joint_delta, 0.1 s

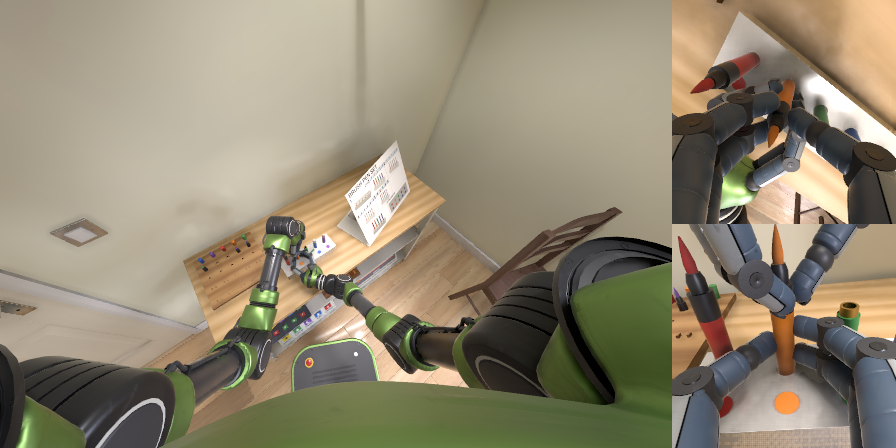R joints -28 2 53 120 -48 -40, 522 89 66, 88 46 -11, 46 -89 0, 8, tips 0 -12 145, 12 13 146, -12 12 146. L joints -16 8 92 8 -68 163, 531 87 109, -11 10 -99, 84 -52 -15, 4, tips 0 11 144, 12 -12 146, -12 -10 146. Torso joints 747. Base. Camera 102 -11 939, 54 -8 -84, -15 -99 0

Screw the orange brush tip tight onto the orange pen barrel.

R500500500500500500492t500522489i500481491m500481491 L522514483646415199496t500493497i500507497m500506498 B500500500
